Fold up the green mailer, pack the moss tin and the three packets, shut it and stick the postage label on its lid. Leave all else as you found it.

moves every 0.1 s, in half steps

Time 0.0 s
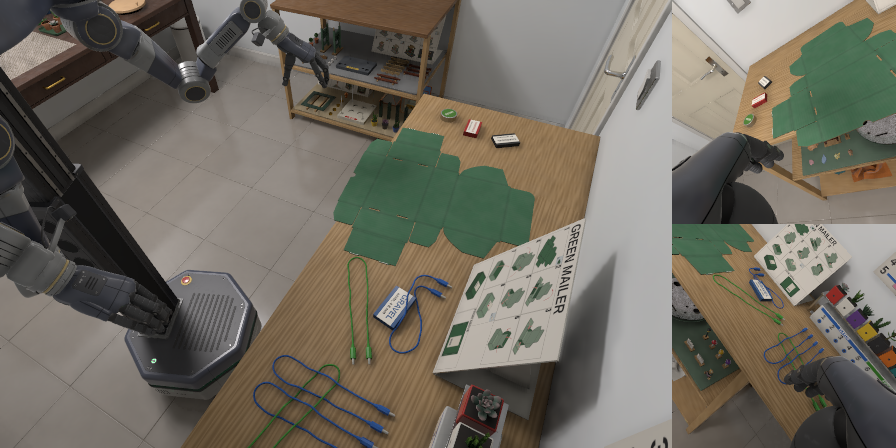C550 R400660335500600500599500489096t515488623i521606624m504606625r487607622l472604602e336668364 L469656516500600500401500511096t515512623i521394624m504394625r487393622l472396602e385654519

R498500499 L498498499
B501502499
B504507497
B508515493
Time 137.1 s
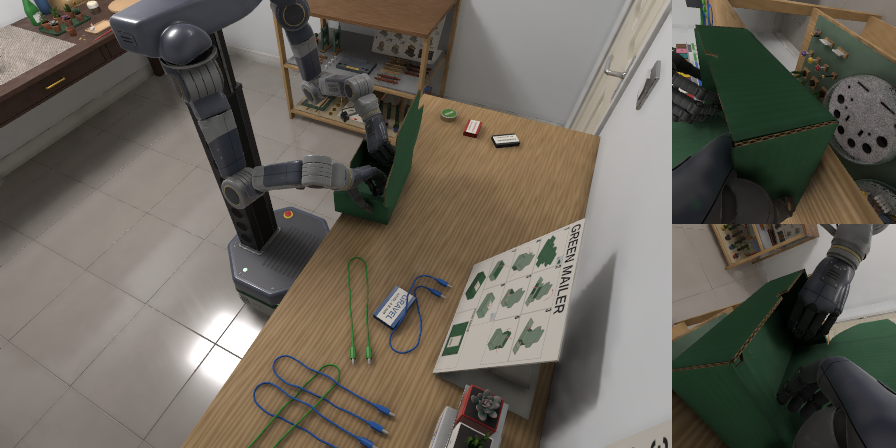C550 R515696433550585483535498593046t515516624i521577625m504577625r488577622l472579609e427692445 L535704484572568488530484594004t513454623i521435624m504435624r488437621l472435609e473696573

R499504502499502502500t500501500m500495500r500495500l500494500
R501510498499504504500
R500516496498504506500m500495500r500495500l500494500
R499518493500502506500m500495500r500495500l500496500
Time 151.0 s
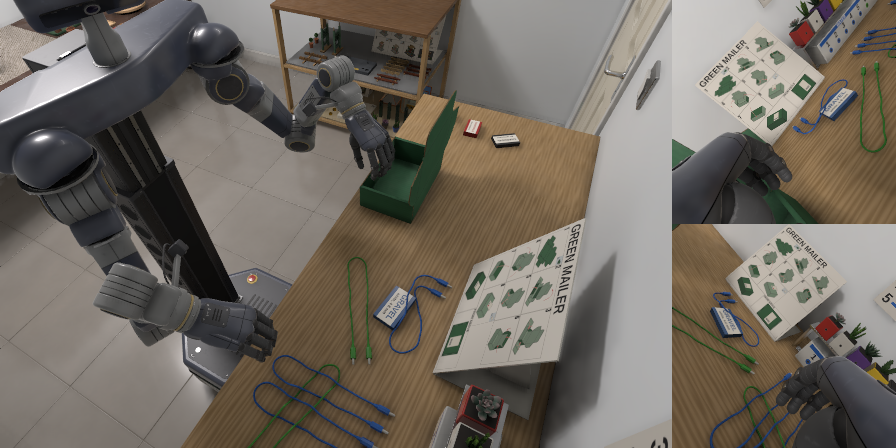C550 R453669324514599500599486494042t515518624i521575625m504575625r488576622l473577610e395689347 L511668432508599489441514580041t515481624i521425625m504424625r488424622l472422609e464684493

B502483499
B501493499
hold
hold
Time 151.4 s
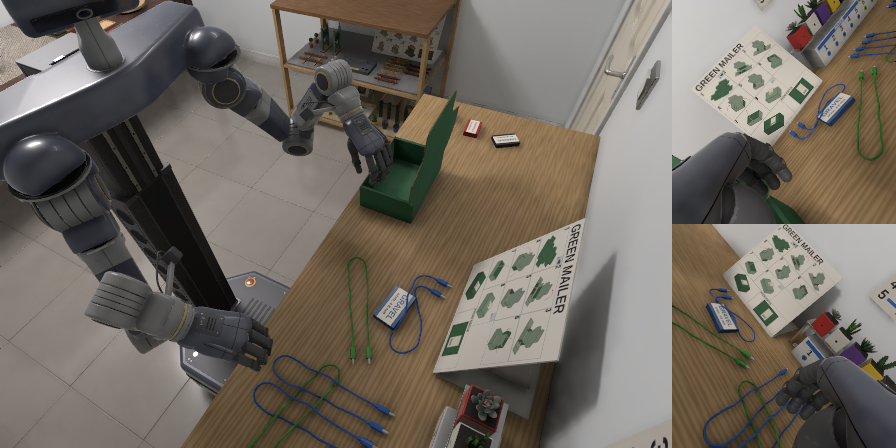C550 R452668322514599499599486494042t515518624i521575625m504575625r488576622l473577610e393689343 L510668430508599489441514580041t515481624i521425625m504424625r488424622l472422609e463684488

hold
hold
hold
L494502467502518494500t500507500i500493500m500493500r500493500l501495500
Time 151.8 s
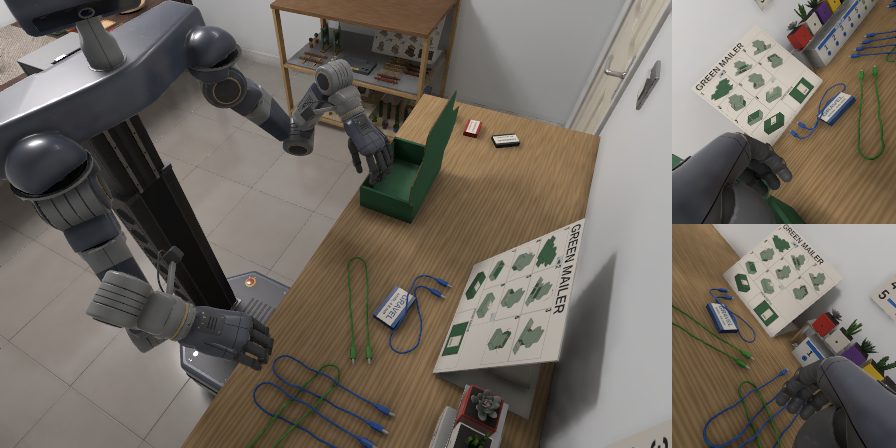C550 R452669322514599500599486494042t515518624i521575625m504575625r488576622l473577610e393689343 L511668429508599489442514581042t515481624i521425625m504424625r488424622l472422609e463684489

L490504438504534491500t500516500i500484500m500485500r500486500l501488500
L490506427504540491500t500523500i500478500m500480501r500483500l500483497
L490506427504540489500t500525498i500475498m500477500r500480500l499478492
L488506426504540489500t500522495i500478495m500479497r500480497l500484492
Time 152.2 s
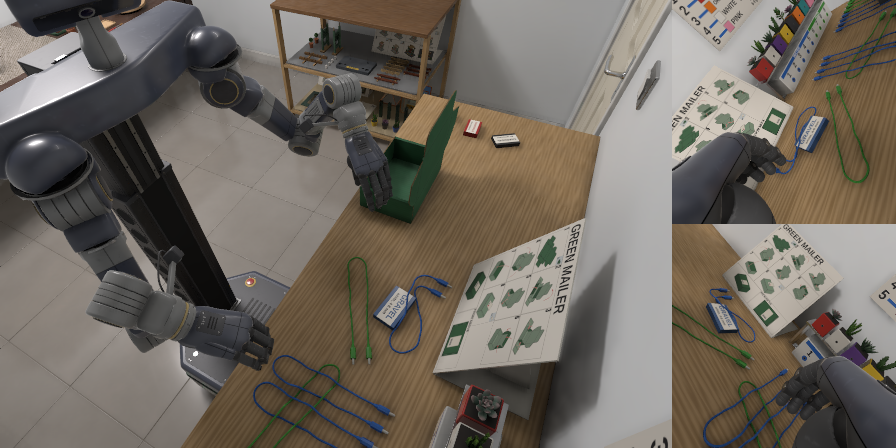C550 R453669322514599499599486494042t515518624i521575625m504575625r488576622l473577610e393689343 L509670413513599490470514595093t515507624i521398625m504400626r488402622l472401605e468681485

L488504426504542489500m500484496r500483496l500487493
L490504427504542489500r500489497l500495497
L490506427504540491500t500503499l500496497
L492508428502540490500
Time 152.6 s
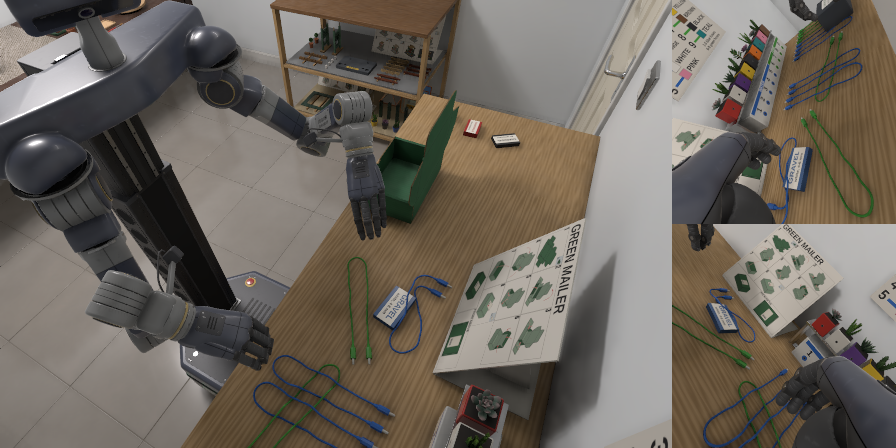C550 R452669322514599499599486494042t515518624i521575625m504575625r488576622l473577610e393689343 L507671396517598489502511599096t515518620i521388621m504388622r487388619l473393600e476677478

L495510427502540490500l499497498
L504514426504540489500e535468462
L512520427504540489500e533464460
L524530428502538490500l500499499e529466454
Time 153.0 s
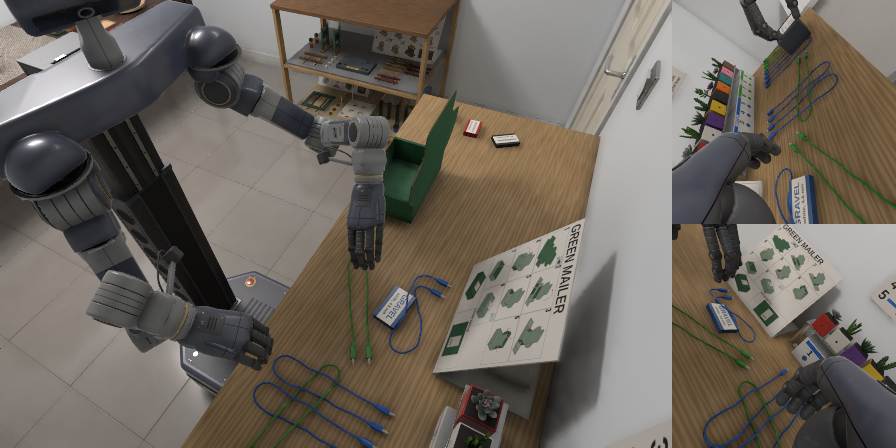C550 R452669322514599499599486494042t515518624i521575625m504575625r488576622l473577610e393689343 L509675380520597486533506594096t515518620i521388621m504388622r487388619l471390598e483670469

L536536431502536490500
L544540434504536491500
L545542436502534490500
L535554449501526492500
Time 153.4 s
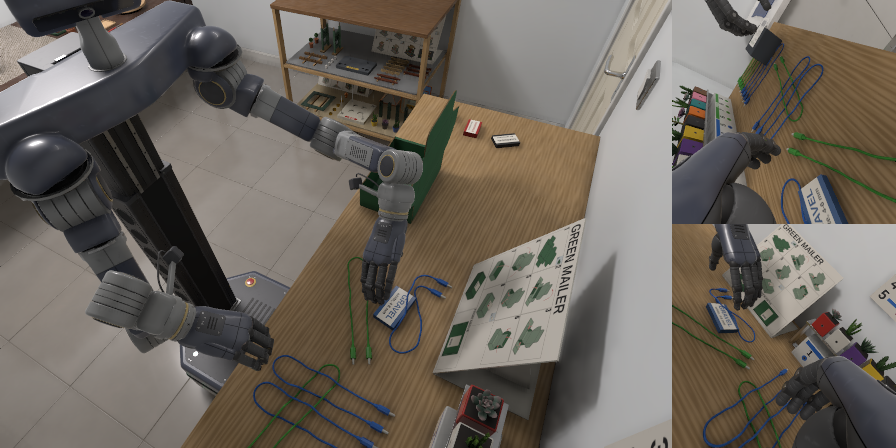C550 R452669322514599499599486494042t515518624i521575625m504575625r488576622l473577610e393689343 L518683366522596484555501584096t515518620i521388621m504388622r487388619l472390598e489661456

L523562468500516494500
L510542487499508497500
hold
L499500504
